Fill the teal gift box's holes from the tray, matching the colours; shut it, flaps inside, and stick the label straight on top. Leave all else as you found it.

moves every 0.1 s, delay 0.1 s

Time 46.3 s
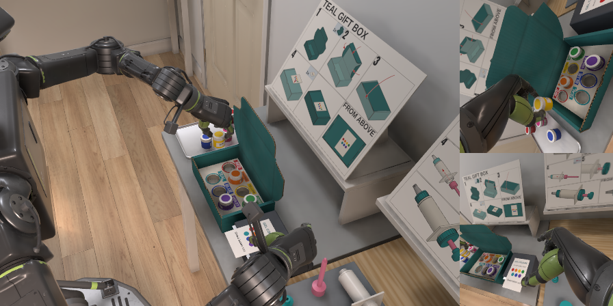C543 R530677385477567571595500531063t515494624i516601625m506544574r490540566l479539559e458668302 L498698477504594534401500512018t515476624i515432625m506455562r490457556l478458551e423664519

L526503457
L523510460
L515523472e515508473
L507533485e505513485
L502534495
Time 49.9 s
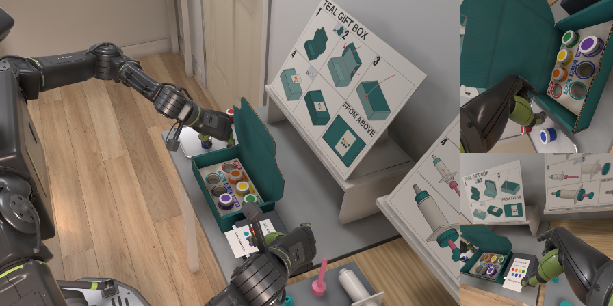C543 R530676385477567571595500531063t515494624i516601625m506544574r490540566l479539559e458668302 L493711491506591542401500513025t515481624i515426625m507456574r490460566l479461559e410667528

L488499553503500500500
L498500554503500500500e474491516
L509500553503500499500e484490510
L517499551503500499500e494492505
L521501550503500499500e501495501
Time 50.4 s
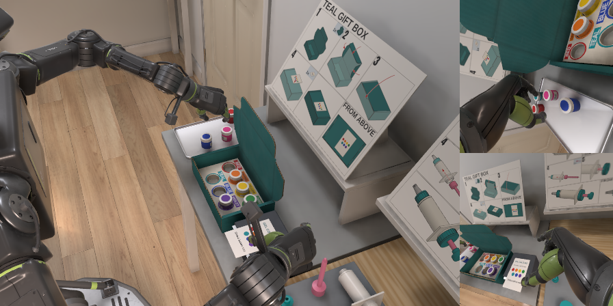C543 R530676385477567571595500531063t515494624i516601625m506544574r490540566l479539559e458668302 L494711520506588547401500513025t515481624i515426625m507456574r490460566l479461560e398663536

L522505547503500499500
L519511538503500499500
L512518524
L505517511
L500508503
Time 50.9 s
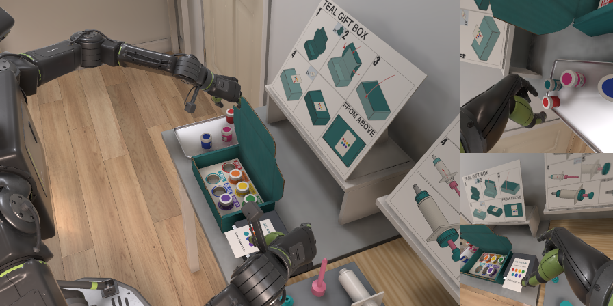C543 R530676385477567571595500531063t515494624i516601625m506544574r490540566l479539559e458668302 L502718538506587550401500513025t515481624i515426625m507456574r490460566l479461560e401665534

hold
hold
hold
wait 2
L500499499
hold
